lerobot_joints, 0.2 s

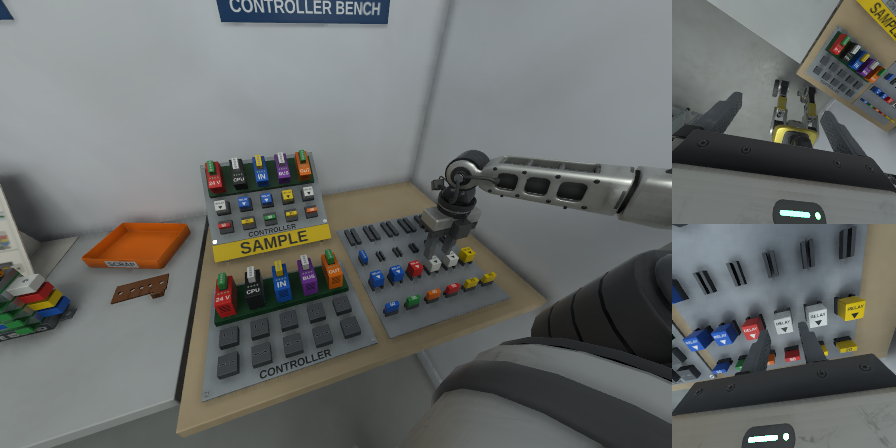R joints 100 101 -110 111 -96 81 29, 296 -481 70, 0 0 -100, -31 -95 0, 40. L joints 158 29 -123 83 -36 106 -136, 364 174 472, 0 0 -100, 0 -100 0, 110. Torso joints 392. Base. Head -36 38. Camera 110 -50 472, 64 -46 -62, -58 -81 0
{"right_j1.pos": 99.7, "right_j2.pos": 100.7, "right_j3.pos": -110.4, "right_j4.pos": 111.4, "right_j5.pos": -95.7, "right_j6.pos": 80.6, "right_j7.pos": 29.3, "right_grip.pos": 36, "left_j1.pos": 158.2, "left_j2.pos": 29.4, "left_j3.pos": -123.2, "left_j4.pos": 82.9, "left_j5.pos": -35.6, "left_j6.pos": 106.0, "left_j7.pos": -136.3, "left_grip.pos": 100, "t1.pos": 392.2, "forward.pos": 0.0, "left.pos": 0.0, "turn_left.pos": 0.0, "pan.pos": -35.7, "tilt.pos": 38.4}

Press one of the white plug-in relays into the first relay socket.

{"right_j1.pos": 99.5, "right_j2.pos": 100.6, "right_j3.pos": -110.5, "right_j4.pos": 111.4, "right_j5.pos": -95.8, "right_j6.pos": 80.5, "right_j7.pos": 29.4, "right_grip.pos": 36, "left_j1.pos": 158.2, "left_j2.pos": 29.4, "left_j3.pos": -123.2, "left_j4.pos": 83.0, "left_j5.pos": -35.6, "left_j6.pos": 106.0, "left_j7.pos": -136.3, "left_grip.pos": 100, "t1.pos": 392.2, "forward.pos": -0.2, "left.pos": 0.0, "turn_left.pos": 0.0, "pan.pos": -35.7, "tilt.pos": 38.4}
